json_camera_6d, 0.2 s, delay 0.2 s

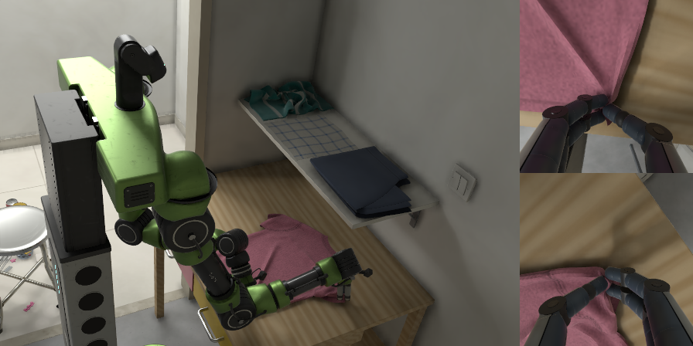R 269 388 1784, 7 77 64, -11 64 -76, 0, tips 0 -6 142, 12 7 145, -12 6 144. L -57 427 1698, -7 84 54, 55 48 -68, 0, tips 0 4 141, 12 -7 144, -12 -7 144. Base. Camera 2104, 10 -81 -58
{"right": {"position": [0.269, 0.388, 1.784], "rotation": [0.992, 0.017, -0.127, -0.108, 0.639, -0.761], "gripper": 0.000, "thumb": [0.000, -0.006, 0.142], "index": [0.012, 0.007, 0.145], "middle": [-0.012, 0.006, 0.144]}, "left": {"position": [-0.057, 0.427, 1.698], "rotation": [0.832, -0.245, 0.498, 0.550, 0.482, -0.682], "gripper": 0.000, "thumb": [0.000, 0.004, 0.141], "index": [0.012, -0.007, 0.144], "middle": [-0.012, -0.007, 0.144]}, "base": [0.000, 0.000, 0.000]}

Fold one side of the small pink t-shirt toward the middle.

{"right": {"position": [0.263, 0.356, 1.782], "rotation": [0.985, -0.099, -0.144, -0.046, 0.647, -0.761], "gripper": 0.000, "thumb": [0.000, 0.010, 0.134], "index": [0.012, -0.007, 0.138], "middle": [-0.012, -0.006, 0.138]}, "left": {"position": [-0.061, 0.408, 1.696], "rotation": [0.831, -0.231, 0.506, 0.556, 0.364, -0.747], "gripper": 0.000, "thumb": [0.000, -0.010, 0.133], "index": [0.012, 0.006, 0.138], "middle": [-0.012, 0.006, 0.138]}, "base": [0.000, 0.000, 0.000]}
